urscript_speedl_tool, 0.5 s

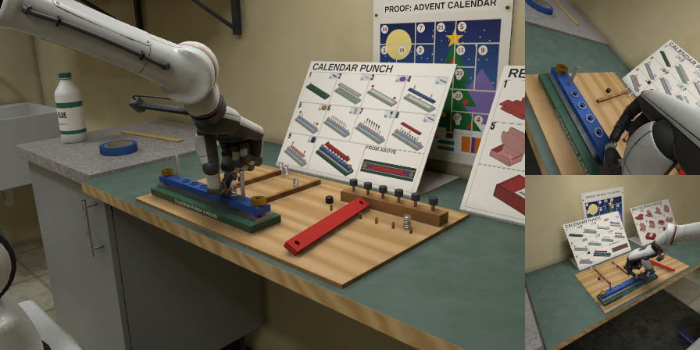R -89 314 979, 3 100 6, 33 -7 94, 3, tips 24 49 154, 26 82 157, 9 64 89, -15 61 80, -31 59 72. Base. Camera 1229, -1 28 96, 100 5 0

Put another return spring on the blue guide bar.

speedl(in_tool([0.000, 0.000, 0.000, 0.00, 0.00, 0.00]), a=5)
rq_move(237)
set_thumb([-0.001, -0.004, 0.000])
set_index([-0.002, 0.010, 0.000])
set_middle([-0.002, -0.003, 0.029])
set_ring([0.001, -0.008, 0.018])
set_little([0.000, -0.006, 0.015])
set_base([0.000, 0.000, 0.000])
